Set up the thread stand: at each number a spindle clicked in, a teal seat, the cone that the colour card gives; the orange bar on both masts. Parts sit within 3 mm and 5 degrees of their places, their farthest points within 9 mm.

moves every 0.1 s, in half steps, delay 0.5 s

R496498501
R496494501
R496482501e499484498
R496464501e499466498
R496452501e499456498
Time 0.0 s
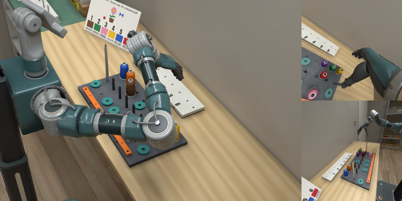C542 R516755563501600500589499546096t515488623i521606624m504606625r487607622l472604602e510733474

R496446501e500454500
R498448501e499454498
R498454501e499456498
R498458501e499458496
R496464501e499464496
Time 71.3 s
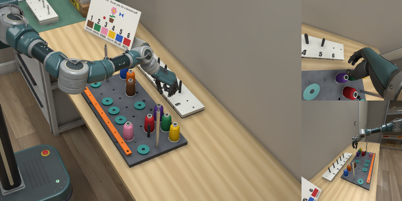C542 R520795588500600500600500499020t515529625i524564626m506565626r490541566l478539559e437731533

R467536445500512500500
R482544476
R495536497
R499518502
hold
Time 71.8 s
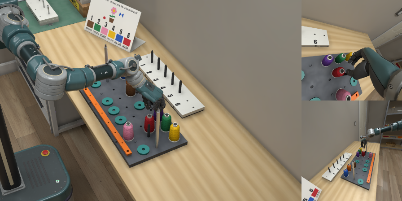C542 R507796564500600500597500476020t515529625i524564626m506565626r490541566l478539559e422726519

hold
hold
hold
hold
R500512500
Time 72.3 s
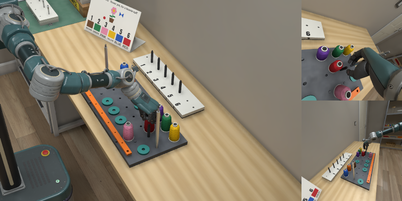C542 R505804559500600500596500472020t515529625i524564626m506565626r490541566l478539559e419725518

R501526498
R499542498
R498550501
R496548501
R496534501
R496516501
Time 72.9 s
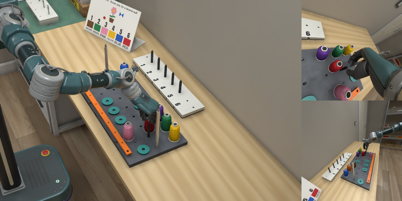C542 R505805559500600500596500472020t515529625i524564626m506565626r490541566l478539559e419726518

hold
hold
R496500501
hold
hold
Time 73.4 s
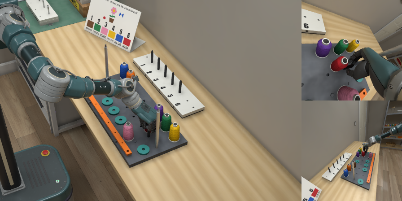C542 R505817558500600500596500472020t515529625i524564626m506565626r490541566l478539559e422729520

hold
Rt500506500i500494500m500494500
hold
Rt500506500i499494500m500494500
Rt500506499i499494499m500494499
Rt500506500i500494500m500494500
Rt500501500i500499500m500494500
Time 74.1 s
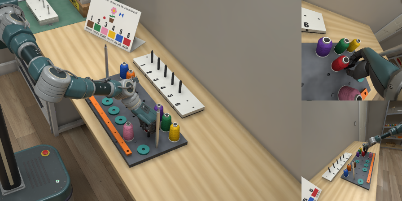C542 R505818558500600500596500472020t515529625i524564626m506565626r490541566l478539559e423729520

Rt500504499i499498499m500499499
Rt500506497m500499498r500500498l501500498
R498490501r500500497
R498474501l501500497
R498450501t501504499i500497499r500500497
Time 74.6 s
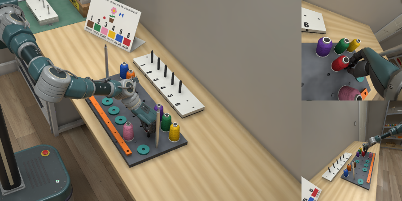C542 R505818558500600500596500472005t515536625i524556626m506556626r490541566l478539559e423729520

R499426502
R502408508r500501498l500501498
R510402518
R526414538498500501500
R545440562
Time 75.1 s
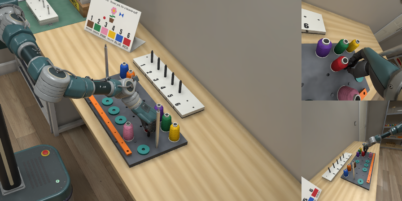C542 R505816558500600500596500472005t515537624i524557626m506556625r490541563l479539557e422728520

R559466579e571512548
R563486588e576508561
R565496587
R563508586
R561512586
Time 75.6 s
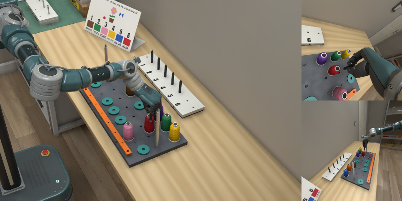C542 R508793562500600500596500472005t515536624i524556626m506556625r490541561l479540555e420725518

R561516586
R560522584
R560526582
R559534579e543518604
R553546572499500496500
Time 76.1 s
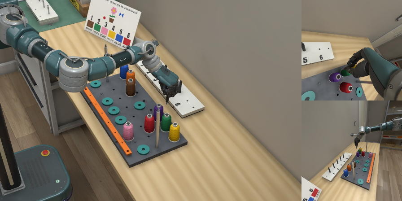C542 R525790584499600500596501472005t515536624i524556626m506556625r490541561l479540555e440729535

R539550555
R520550532
R507536510
R501516502
hold
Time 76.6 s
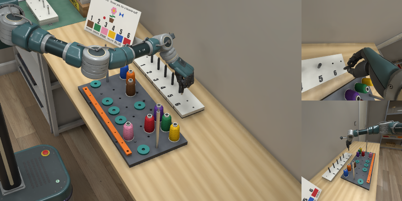C542 R542797607498600500596502472005t515536624i524556626m506556625r490541561l479540555e454735561

hold
hold
hold
hold
hold
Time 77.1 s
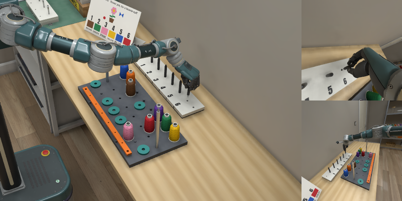C542 R549808615500600500596500472005t515536624i524556626m506556625r490541561l479540555e457740575

R494510502
R492520502
R494520502
R498514501
R498512499
R497510497
R497508497
R496508501
